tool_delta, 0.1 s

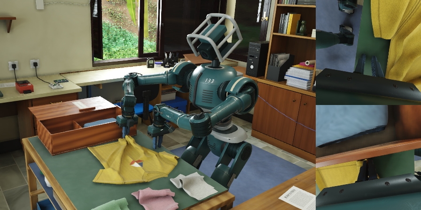R -154 716 1572, -11 99 11, 81 3 58, 4. L 20 740 1506, -6 100 8, -82 0 -57, 19. Base. Camera 764, 1 32 95, 100 -3 0

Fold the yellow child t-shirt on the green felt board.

R501499496500500500496 L501501511500499500499 B500500500
